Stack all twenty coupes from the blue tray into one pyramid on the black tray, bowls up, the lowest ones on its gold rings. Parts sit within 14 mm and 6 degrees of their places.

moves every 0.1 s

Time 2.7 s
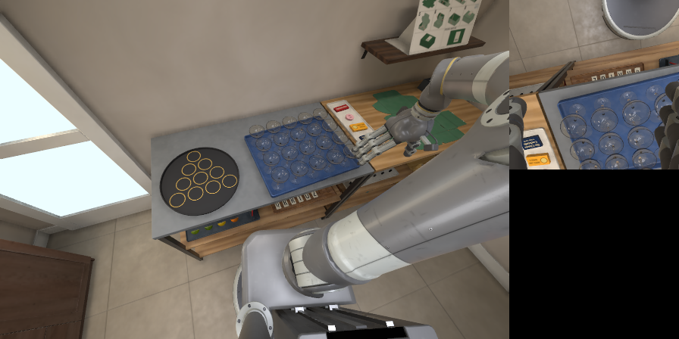C556 R616628354500600500400500493153t500408676i530590678m500590678r470590678e566524277

hold
Ri500503499r500503499
Ri500513494r500513494
Ri500520490r500520490
Ri500527483r500527483
Ri500521485r500521485
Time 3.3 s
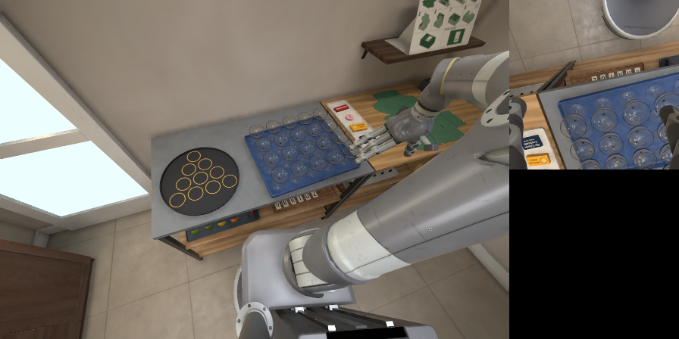C556 R616628354500600500400500493153t500407676i530615665m500590678r470615665e566524277

Ri500513489r500513489
Ri500507494r500507494
hold
Rt500501500m500499500
R501501504t500509500m500491500
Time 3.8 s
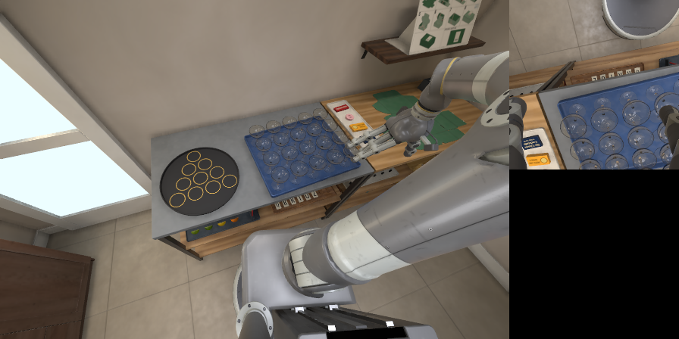C556 R616628354500600500400500493153t500408676i530625657m500589678r470625657e566524277

R502502511t500512500m500488500
R504506520499506500500t500511499m500489499
R506512528498515500500t500509499m500490499
R507516531498522500500t500507500m500489500
R507519529497527501500t500507500m500488500
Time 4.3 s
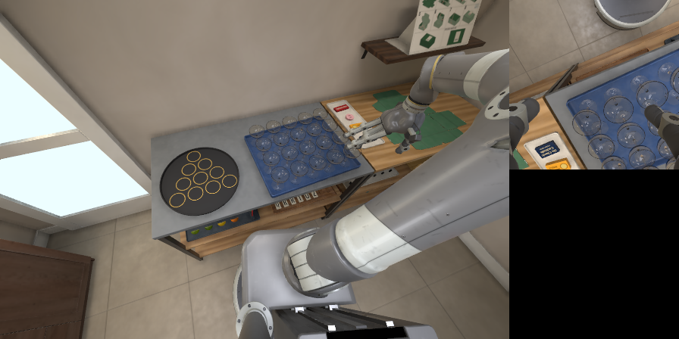C556 R619634367499600497402500519122t500424676i530625657m500569678r470625657e577529285

R506519525497530501500t500507500m500490500
R505519522497530501500t500507500m500495500
R505518520497530501500t500508500m500497500
R505518518498530501500m500499500
R505518517498530502500t500505501i500497503m500484500r500497503
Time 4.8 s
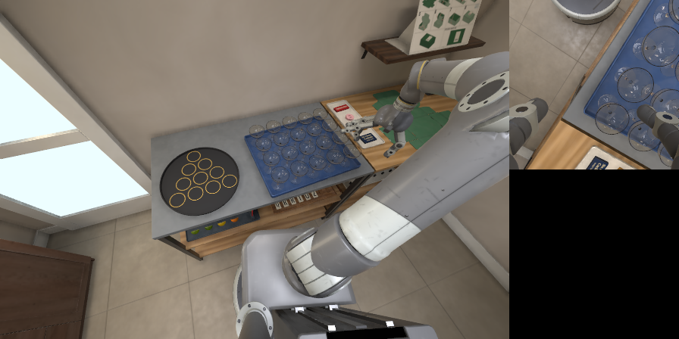C556 R622644378493599492428500570105t500434676i530625657m500561678r470625657e587539299

R505518517498530503500t500501499i500500501m500499500r500500501
R505518516499529503500t500503499e514517515
R505519515499529503500e513516512
R504518515499530503500e511515512
R504518516500530503500i500501499r500501499
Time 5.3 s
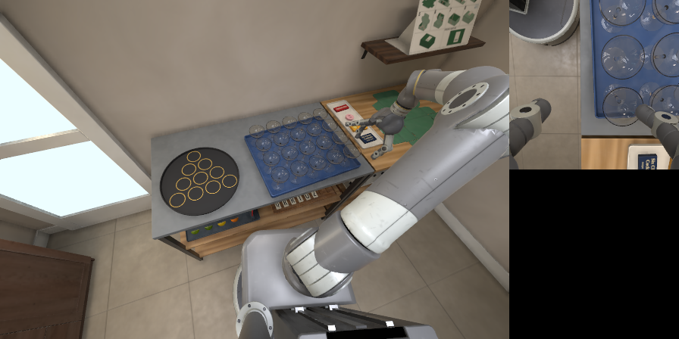C556 R624654387483598496478501598100t500437676i530624658m500560678r470624658e593549308

R505520516500530503500
R505521515501530503500
R505522517501530504500
R505523518501530504500
R505526519502527503500
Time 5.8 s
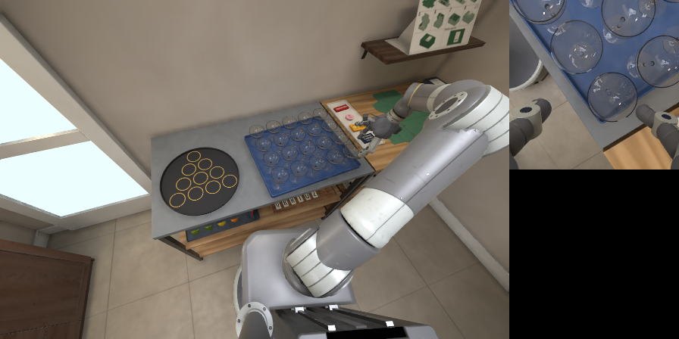C556 R626667397477597507534501594100t500437676i530623658m500561678r470623658e597557314

R505527520502523502500
R504522518502515501500
R503516513
R502509507
R501503503
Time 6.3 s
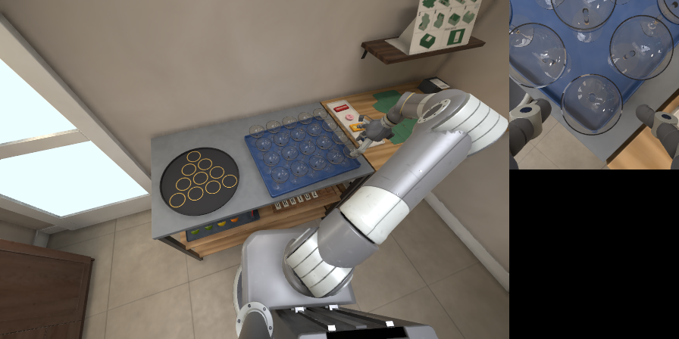C556 R628676404477597513551501586100t500437676i530623658m500561678r470623658e600564319

hold
hold
R500501499t500501500m500499500
R500512498t500502500i500501499m500496500r500501499
R499524498500501500500t500504500i500498502m500493500r500498502
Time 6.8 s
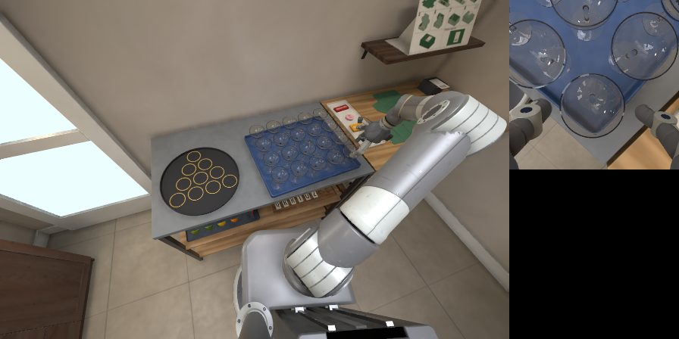C556 R628680404477597513551500586097t500438676i530623659m500558678r470623659e601565320

R499524499t500507500i500502498m500493500r500502498
R500517499t500511500m500488500
R500508499m500489500
Rt500507500m500500501
Rt500497500i500502498m500496500r500502498
Rt500499500i500498502m500491499r500498502
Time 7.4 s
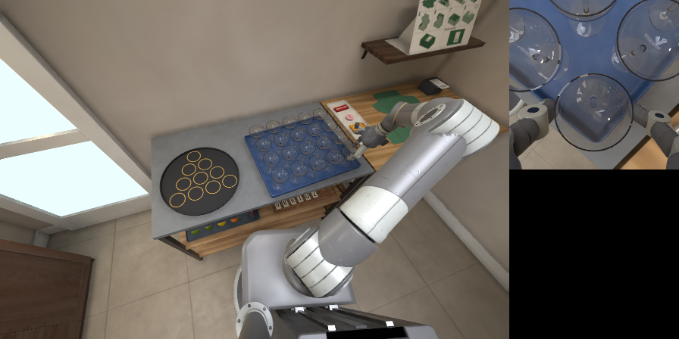C556 R628686404478597513551500586084t500445676i530622659m500552679r470622659e602568321

Ri500494505r500494505
Rt500505500i500493506m500490499r500493506
Rt500506500i500494505m500492500r500494505
Ri500496503r500496503
R500500500i500497502r500497502
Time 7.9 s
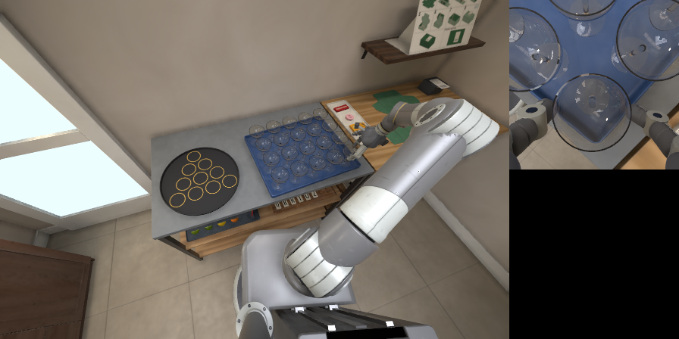C556 R628686404478597513551500586083t500444676i530613667m500549678r470613667e602568321

Ri500498501r500498501
hold
R500496500
R501491500
R504483499
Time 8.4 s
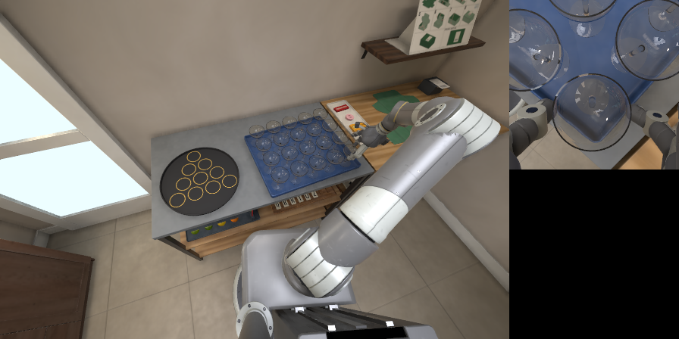C556 R628685404478597513551500586083t500444676i530606671m500549678r470606671e601567321

R506475498
R510464497
R511455495e497485488
R508450493500499500500
R500449491
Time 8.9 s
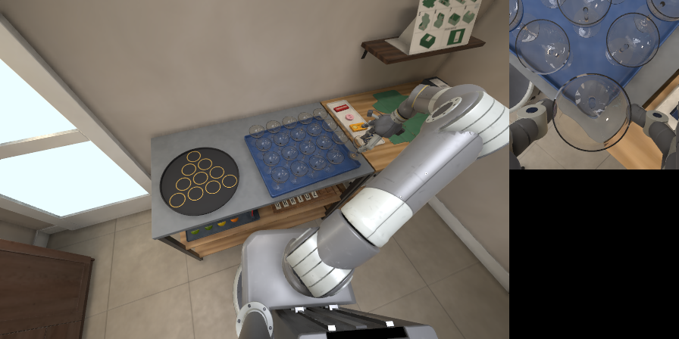C556 R633664402478597513551500586082t500444676i530606672m500549678r470606672e599559315

R484456489500499500500
R467467487
R455479486499498500500
R449488486
R447494487499498501500
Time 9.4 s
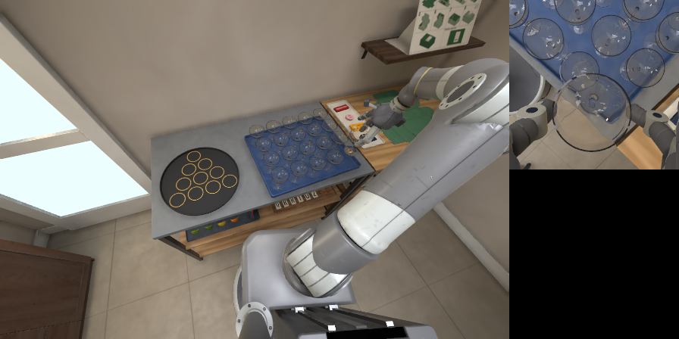C556 R615648394478597513549499587082t500444676i530606672m500549678r470606672e586542306

R447496487
R447498487
R447499487500498500500e477483486
R447500487
R447500487499498501500
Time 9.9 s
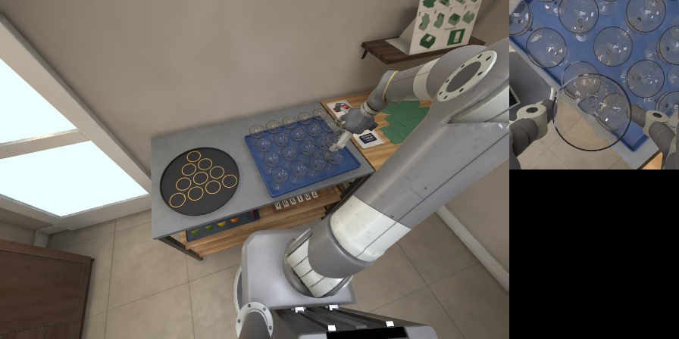C556 R586648387478597513547499588082t500444676i530606672m500549678r470606672e572531297

R447500488499498501500
R448500488500498501500
R447500487500498501500
R447500487500498500500
R447501488500498500500
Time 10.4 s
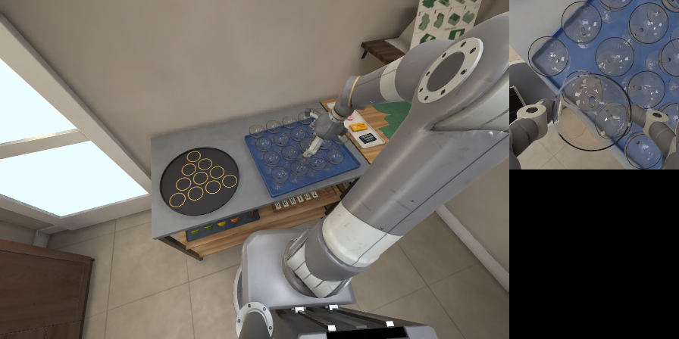C556 R560648380477597512544500590082t500444676i530606672m500549678r470606672e558525291

R447502488
R448502488499498501500
R447501488
R447502488500498501500
R447503487500498500500
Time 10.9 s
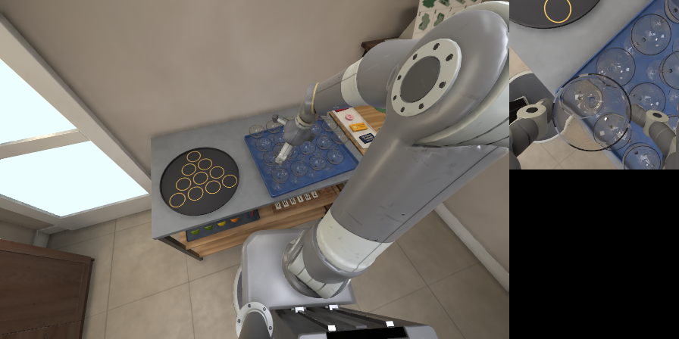C556 R528649372477597510541500591082t500444676i530606672m500549678r470606672e548522287

R448503487500498500500
R447504488500498501500
R448506488500498501500
R448507488500498501500
R448508488500498501500e497503513
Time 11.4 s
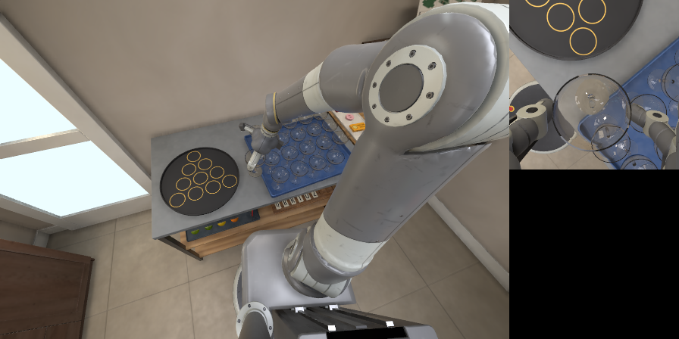C556 R502652366477597510538500593082t500444676i530606672m500549678r470606672e542522288

R447509488500498501500
R448509489500498501500
R448510488500498500500
R448510488
R448510488500499501500
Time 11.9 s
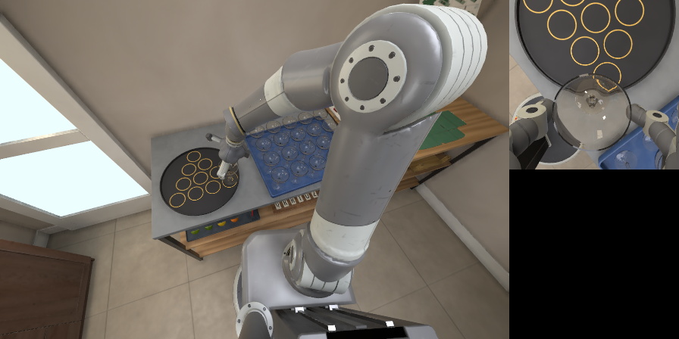C556 R473658359477597508535500594082t500444676i530606672m500549678r470606672e536525298

R448510489501498501500
R449510488
R449510488500499501500
R448511488500499501500
R449512489
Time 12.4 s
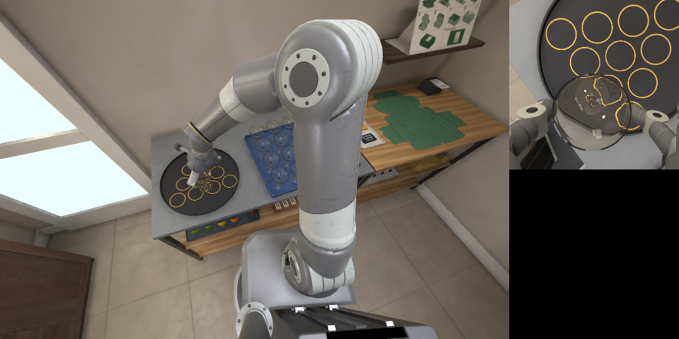C556 R441664352476597508532500595082t500444676i530606672m500549678r470606672e521531308

R449512488501498500500e467516514
R450514488e467518513
R451516489500499501500e464519509
R454518490e464520507
R459519491
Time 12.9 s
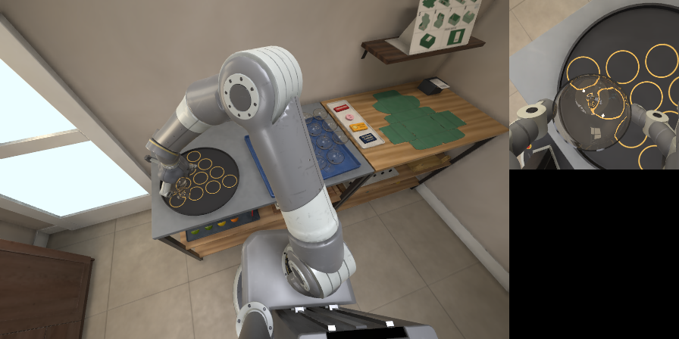C556 R414673345476597507530500595082t500444676i530606672m500549678r470606672e501541314

R470518493
R480516495
R489511497
R494507499
R497502500
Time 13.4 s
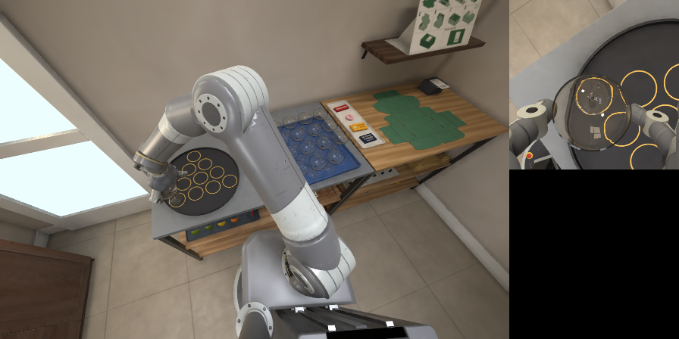C556 R403681342476597508530500595082t500444676i530606672m500549678r470606672e491548315

hold
hold
hold
hold
R502507501
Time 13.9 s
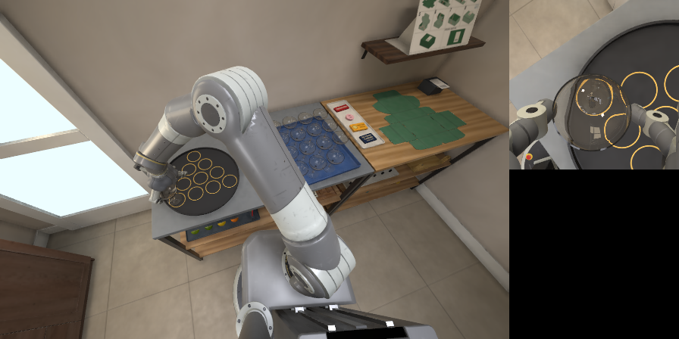C556 R403681342476597508530500595082t500444676i530606672m500549678r470606672e491548315

R503513501
R502511501
R500505500t500504500i500504497m500494499r500504497
R500502500500500499500t500501500i500501499m500498500r500501499
Rt500499500i500501500m500501500r500501500
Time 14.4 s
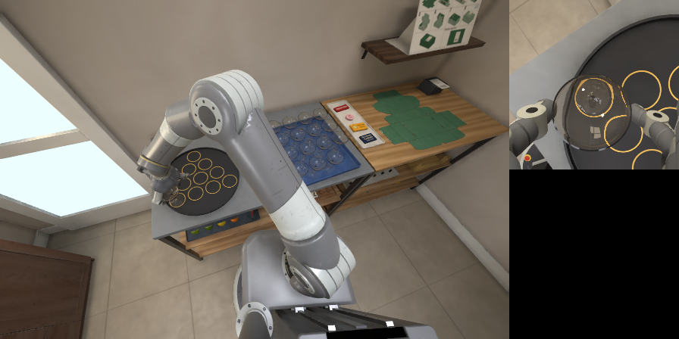C556 R404686343476597508530500595083t500443676i530604673m500550678r470604673e488551317

Rt500498500m500502500
Rt500496500m500503500
Rt500495500i500501500m500504500r500501500
R500499499t500495500i500510493m500508500r500510493
R500495499t500498500i500511492r500511492
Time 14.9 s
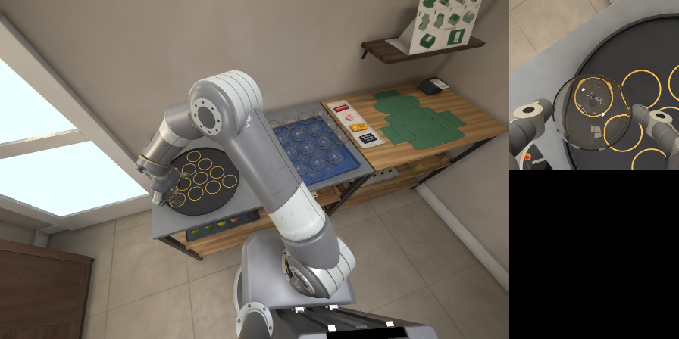C556 R404686343477597508530500595091t500439676i530607671m500554678r470607671e488551316

R500490499i500511491r500511491
R500481500i500507494r500507494
R502475500t500499500i500506495m500502500r500506495
R513475503
R527478506
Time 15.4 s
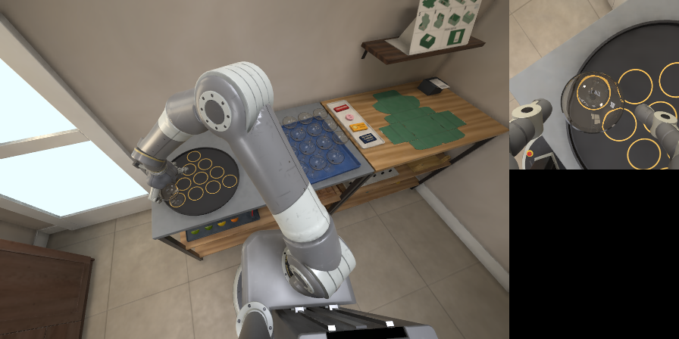C556 R405677343476597508530500595099t500438676i530614666m500560678r470614666e494545314

R539481509499503499500i500512490r500512490
R547485511499507499500
R550490511500510499500i500509492r500509492e532481491
R552494511500512499500i500503497r500503497e529483489
R553496511499513499500
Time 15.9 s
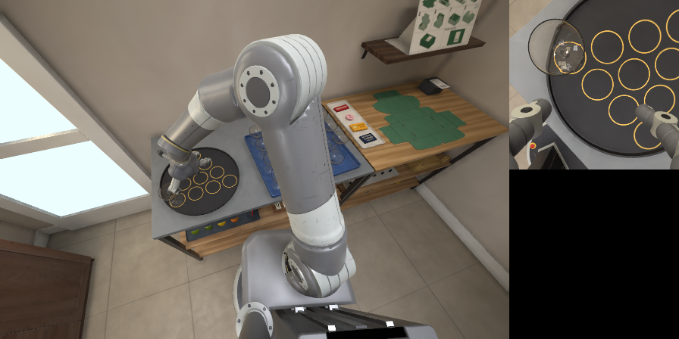C556 R431669349478597511543500590100t500437676i530625657m500560678r470625657e511534309

R552497511499515499500
R552498511499516499500
R551498511499517499500
R550499511500518499500
R549499510500518499500
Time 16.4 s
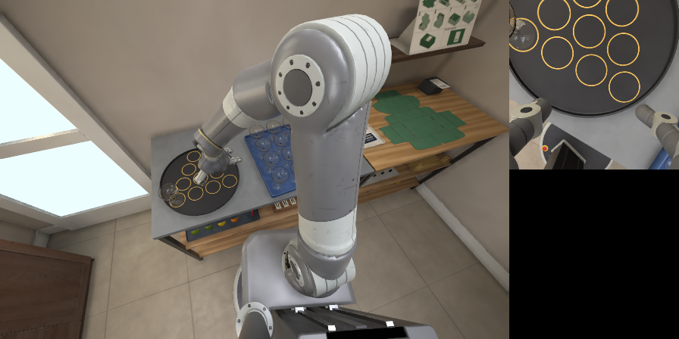C556 R459667355483597516569500572100t500437676i530625656m500560678r470625657e521528300

R547499510499518499500
R547500510499518499500
R546500511499518499500
R545500510499518498500
R544499510499518499500
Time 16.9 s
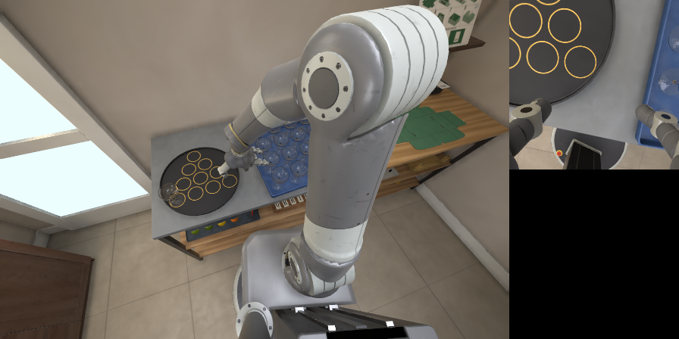C556 R485667361490598519590501545100t500437676i530625656m500560678r470625657e528525295

R544500510500518499500
R545500510500518499500
R545500510499518499500
R545499510499518499500
R546500511499519499500
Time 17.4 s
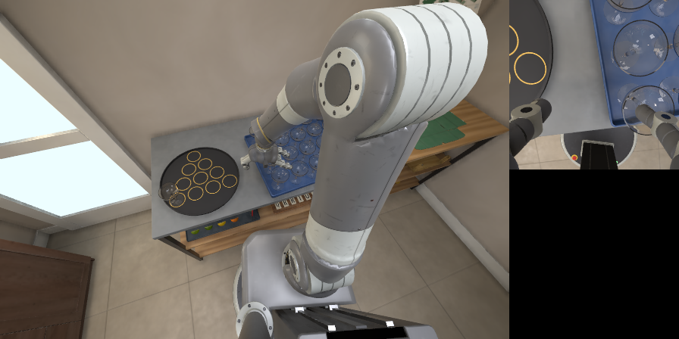C556 R510667367497598520599501511100t500437676i530625656m500560678r470625657e532524293

R547500511499518499500
R548500511500518499500
R550501511500518500500
R551501512499518500500e512503509
R551501512499517499500e513504511
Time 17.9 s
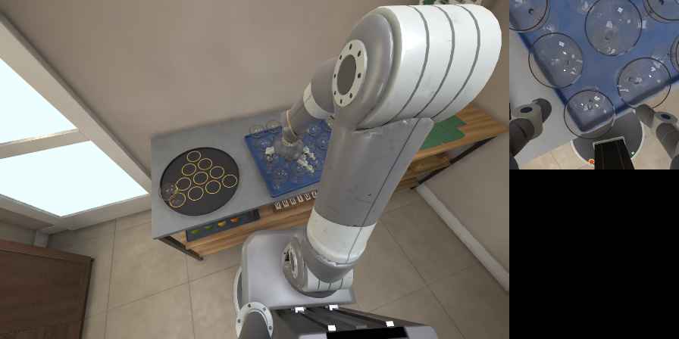C556 R537667374503598518597501476100t500437676i530625656m500560678r470625657e537525297

R551502512500515499500e512504512
R551503512500514499500
R551504512500513500500
R550507512500510500500
R547510511500508499500
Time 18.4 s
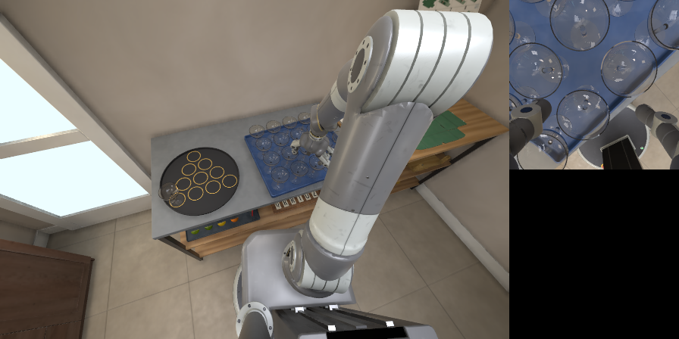C556 R564670381508599515588501453100t500437676i530625656m500560678r470625657e545528305

R538512509
R529512507
R519509504
R511507502
R504504501
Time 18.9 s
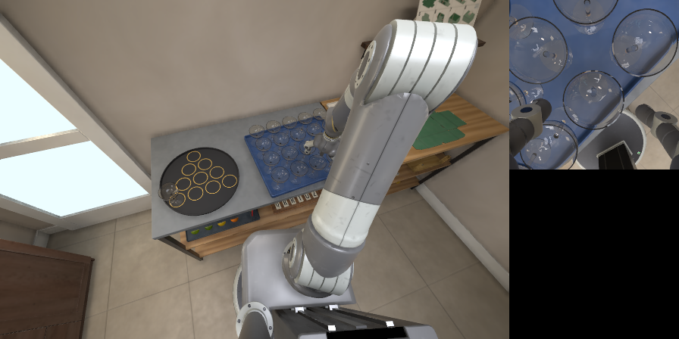C556 R579675384509598515586500450100t500437676i530625656m500560678r470625657e551533313

R501501501500501500500
hold
hold
R500513499t500501500m500499500
R499526499t500504500i500497503m500495500r500497503
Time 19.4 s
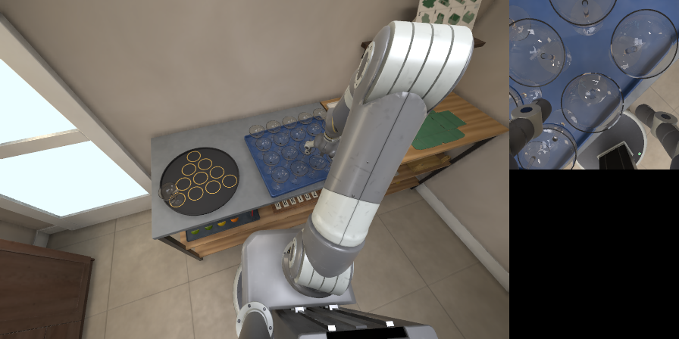C556 R579678384509598515586500449100t500438676i530625656m500560678r470625657e552534315

R499525500t500503500i500500501m500497500r500500501
R500517500t500511500m500490500
R500508499t500510500m500488500
Rt500503501m500489500
Rt500497500i500500499m500498499
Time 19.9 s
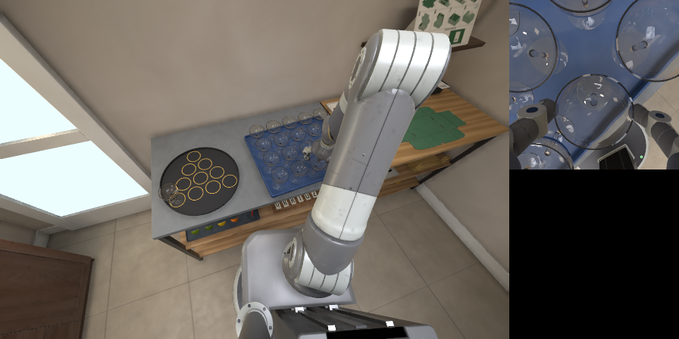C556 R579686384509598515586500449085t500444676i530623658m500552678r470623658e553537320

Rt500501500i500496503m500495499r500496503
Ri500493505m500496500r500493506
Rt500507500i500495504m500493500r500492506
Ri500497502r500495504
Rm500492500
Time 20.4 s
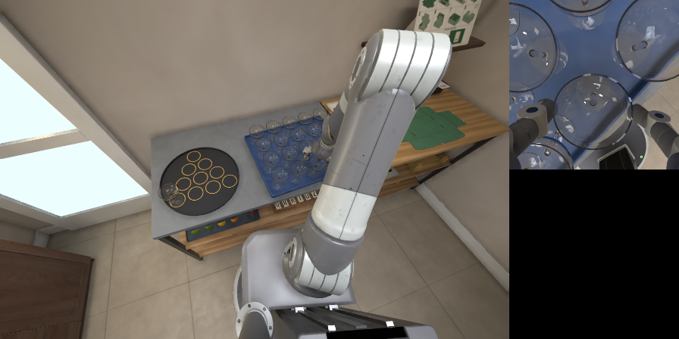C556 R579686384509598515586500449085t500444676i530611668m500551678r470614666e553537320

Rr500495503
Ri500502498r500498502
R500496500r500498501
R501492498r500496502
R504484494
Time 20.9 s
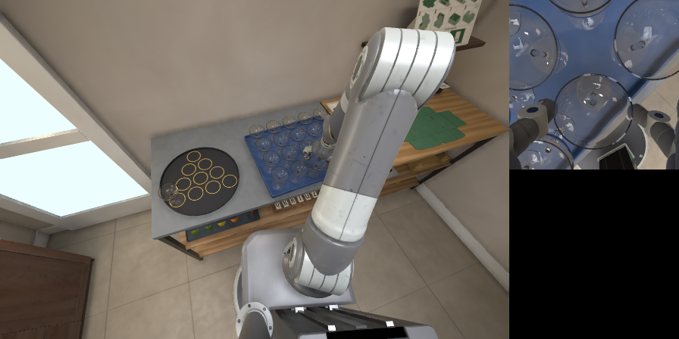C556 R579684384509599515586500449084t500444676i530605672m500551678r470609669e552536319

R507476489r500495503
R510469480500499500500r500495503
R511465472500497500500
R509462467500496500500
R505461466500495500500
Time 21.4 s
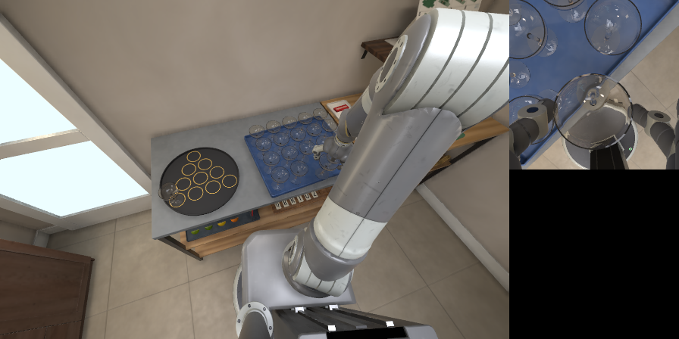C556 R584665370508598516588500453084t500444676i530605672m500551678r470602673e551527300

R494460471499494500500
R481461477499493500500
R466469485499492500500
R455479492499492500500
R449488498499492500500
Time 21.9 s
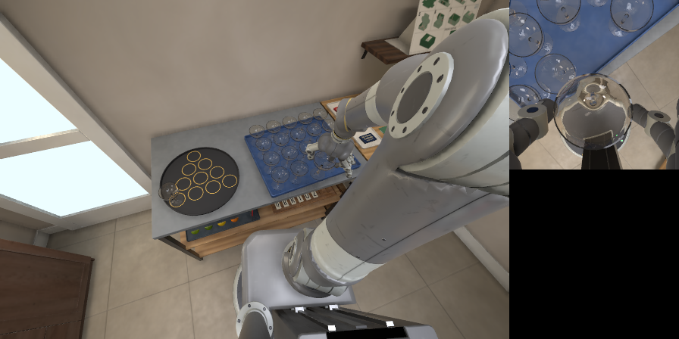C556 R569649361507598517594499465084t500444676i530605672m500551678r470602673e542520276

R447494501499491501500
R447497503499491501500
R447499504500490501500
R447501504500490501500
R447502504500490501500
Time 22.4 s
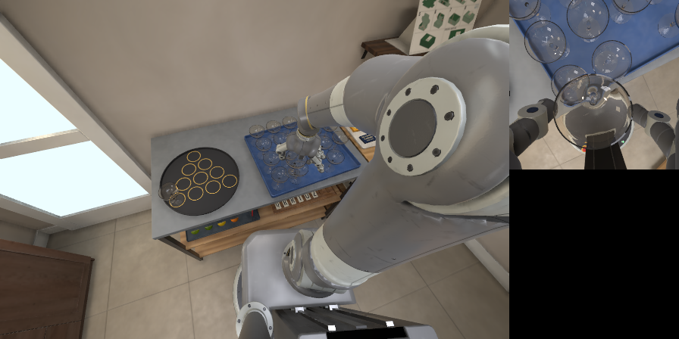C556 R542648362504598517598499481084t500444676i530605672m500551678r470602673e538520272

R447502505500489501500
R447502505500489501500
R447503505500489501500
R447504505500489501500
R448505505500489501500
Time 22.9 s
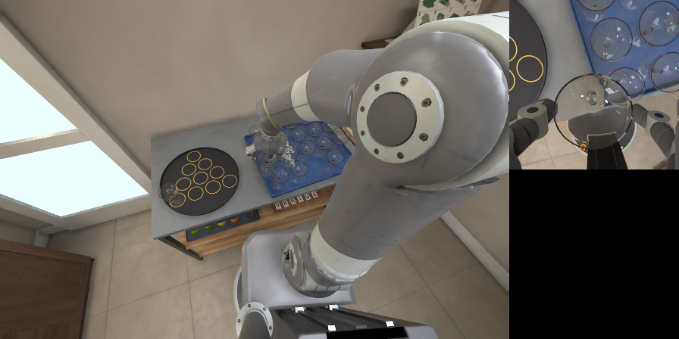C556 R510650364500599517600499503084t500444676i530605672m500551678r470602673e536520278

R448506504500489501500
R448507504500489501500
R448508505500490501500e493506528
R448509505500490501500
R449509505501490501500
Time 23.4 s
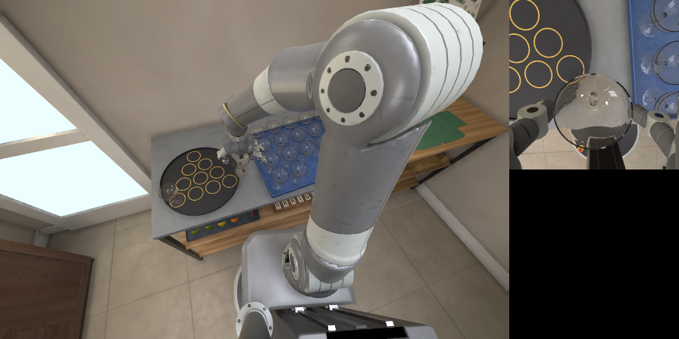C556 R482655366496599516597500523084t500444676i530605672m500551678r470602673e531523292

R448509504501490501500
R448510504500490501500
R449510504500490500500
R449510504500491500500
R449511504501492501500
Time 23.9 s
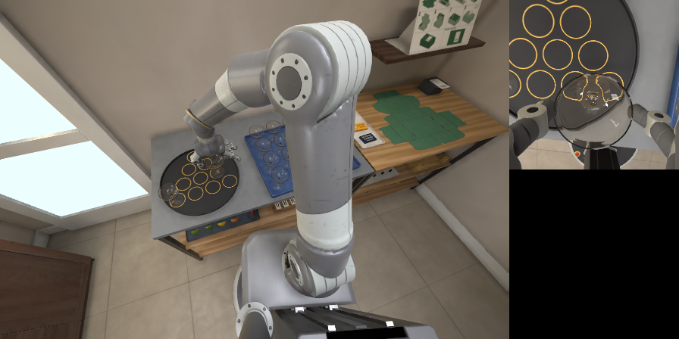C556 R456660368494599515592499539084t500444676i530605672m500551678r470602673e519531307

R449511504501492501500e477519524
R450512503500492501500
R450513503500493501500
R449514502501494501500
R450516501501495501500
